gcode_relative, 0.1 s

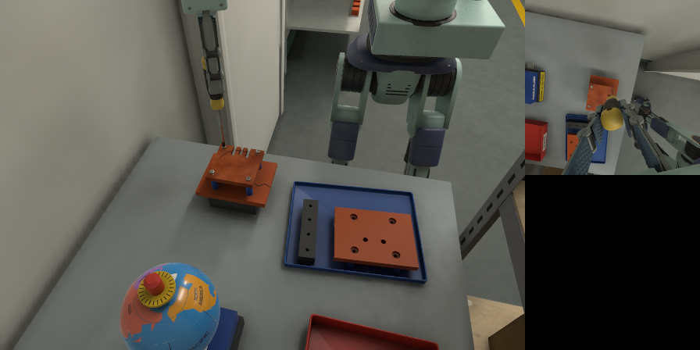R 406 -407 266, 0 -1 -100, -94 -34 0, 31. Base. Camera 902 -241 589, -65 -12 -75, -15 99 -3

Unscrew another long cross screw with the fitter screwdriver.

G91 G1 X-0.4 Y-0.2 Z0.0 A-0.2 B0.2 C11.4 S21.9
